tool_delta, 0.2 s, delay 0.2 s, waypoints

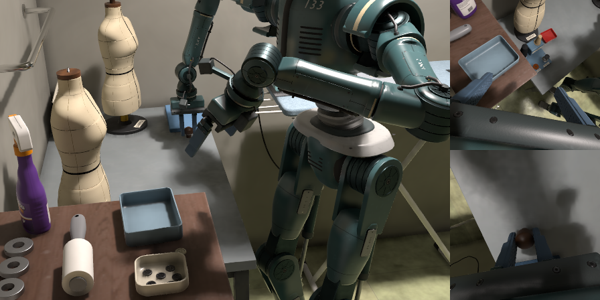R -146 841 1946, -1 100 0, -99 -1 -16, 28. L -38 495 1108, -45 82 36, 63 0 78, 110. Base. Camera 872, -1 42 91, 100 3 0

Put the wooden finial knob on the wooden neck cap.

R531528466500500489472 L500500500 B500500500
